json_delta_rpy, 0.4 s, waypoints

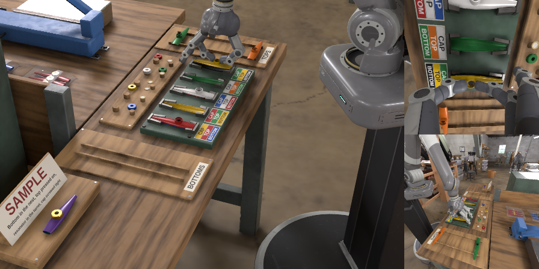R 363 -355 33, 7 -2 -100, 83 -55 7, 13, tips 0 -21 158, 30 98 176, 0 16 161, -30 97 176. Base. Camera 790 1213 976, -19 -78 -60, -97 23 1

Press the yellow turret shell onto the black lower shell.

{"arm": {"position": {"x": 0.0, "y": 0.0, "z": -12.0}, "rotation": {"roll": -0.5, "pitch": 1.3, "yaw": -0.4}, "grip": 0.00, "thumb": {"thumb_x": 0.0, "thumb_y": 4.8, "thumb_z": -2.3}, "index": {"index_x": 0.0, "index_y": -0.3, "index_z": 0.2}, "middle": {"middle_x": 0.0, "middle_y": -7.8, "middle_z": -3.6}, "ring": {"ring_x": 0.0, "ring_y": -0.4, "ring_z": 0.2}}}
